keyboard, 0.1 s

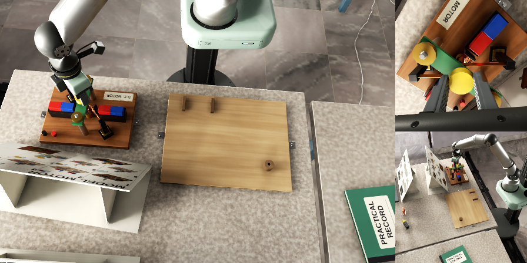R -268 801 487, 0 100 0, 66 0 -75, 33. Base. Camera 923, 6 90 44, 100 -6 0

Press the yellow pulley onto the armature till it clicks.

> x10
